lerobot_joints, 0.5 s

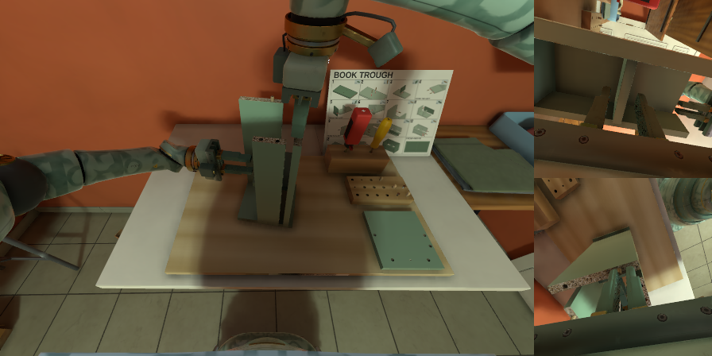R joints 115 21 -83 98 -117 124 -39, 436 -53 348, 2 0 -100, -97 26 -2, 10. L joints 81 34 -107 70 -9 76 125, 510 52 178, -15 -99 1, -1 1 100, 35. Torso joints 324. Base. Head 0 50. Camera 147 0 556, 64 0 -77, 0 -100 0
{"right_j1.pos": 114.7, "right_j2.pos": 21.0, "right_j3.pos": -83.2, "right_j4.pos": 98.1, "right_j5.pos": -116.7, "right_j6.pos": 124.1, "right_j7.pos": -38.8, "right_grip.pos": 10, "left_j1.pos": 81.4, "left_j2.pos": 33.8, "left_j3.pos": -107.3, "left_j4.pos": 69.5, "left_j5.pos": -9.3, "left_j6.pos": 75.5, "left_j7.pos": 125.4, "left_grip.pos": 32, "t1.pos": 323.9, "forward.pos": 0.0, "left.pos": 0.0, "turn_left.pos": 0.0, "pan.pos": 0.1, "tilt.pos": 50.0}

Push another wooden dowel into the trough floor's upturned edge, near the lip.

{"right_j1.pos": 115.3, "right_j2.pos": 21.6, "right_j3.pos": -83.2, "right_j4.pos": 97.7, "right_j5.pos": -116.0, "right_j6.pos": 124.5, "right_j7.pos": -39.8, "right_grip.pos": 15, "left_j1.pos": 81.6, "left_j2.pos": 33.9, "left_j3.pos": -107.3, "left_j4.pos": 69.8, "left_j5.pos": -9.2, "left_j6.pos": 75.4, "left_j7.pos": 125.5, "left_grip.pos": 32, "t1.pos": 324.0, "forward.pos": 0.2, "left.pos": -0.1, "turn_left.pos": 0.0, "pan.pos": 0.1, "tilt.pos": 50.0}
